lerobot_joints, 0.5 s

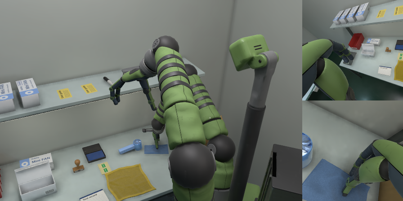R joints 39 42 -2 112 -121 35 138, 466 -605 23, -11 3 -99, 37 -93 -7, 14, tips 17 20 147, 15 64 144, 6 33 77. L joints -61 4 4 90 -42 86 60, 361 -13 708, 0 0 -100, -100 0 0, 118, tips 15 27 141, 23 -110 144, 6 -110 144. Torso joints 532. Camera 14 813 1283, 28 -80 -53, -94 -34 1
{"right_j1.pos": 38.7, "right_j2.pos": 42.4, "right_j3.pos": -2.0, "right_j4.pos": 112.2, "right_j5.pos": -120.6, "right_j6.pos": 35.1, "right_j7.pos": 138.4, "right_grip.pos": 12, "right_thumb_x.pos": 16.8, "right_thumb_y.pos": 19.9, "right_thumb_z.pos": 146.6, "right_index_x.pos": 14.8, "right_index_y.pos": 63.7, "right_index_z.pos": 143.7, "right_middle_x.pos": 6.2, "right_middle_y.pos": 33.4, "right_middle_z.pos": 77.4, "left_j1.pos": -60.7, "left_j2.pos": 4.0, "left_j3.pos": 3.7, "left_j4.pos": 89.7, "left_j5.pos": -41.8, "left_j6.pos": 86.5, "left_j7.pos": 60.5, "left_grip.pos": 100, "left_thumb_x.pos": 15.1, "left_thumb_y.pos": 27.5, "left_thumb_z.pos": 140.9, "left_index_x.pos": 23.2, "left_index_y.pos": -110.2, "left_index_z.pos": 143.8, "left_middle_x.pos": 6.1, "left_middle_y.pos": -110.3, "left_middle_z.pos": 143.7, "t1.pos": 532.4}

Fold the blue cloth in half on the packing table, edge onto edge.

{"right_j1.pos": 38.2, "right_j2.pos": 40.9, "right_j3.pos": -2.0, "right_j4.pos": 113.3, "right_j5.pos": -119.4, "right_j6.pos": 35.1, "right_j7.pos": 137.5, "right_grip.pos": 12, "right_thumb_x.pos": 15.2, "right_thumb_y.pos": 18.3, "right_thumb_z.pos": 146.2, "right_index_x.pos": 15.2, "right_index_y.pos": 63.8, "right_index_z.pos": 143.7, "right_middle_x.pos": 6.2, "right_middle_y.pos": 33.4, "right_middle_z.pos": 81.6, "left_j1.pos": -60.7, "left_j2.pos": 4.1, "left_j3.pos": 3.7, "left_j4.pos": 89.7, "left_j5.pos": -41.8, "left_j6.pos": 86.5, "left_j7.pos": 60.4, "left_grip.pos": 100, "left_thumb_x.pos": 15.1, "left_thumb_y.pos": 27.5, "left_thumb_z.pos": 140.9, "left_index_x.pos": 23.2, "left_index_y.pos": -110.2, "left_index_z.pos": 143.8, "left_middle_x.pos": 6.1, "left_middle_y.pos": -110.3, "left_middle_z.pos": 143.7, "t1.pos": 532.4}
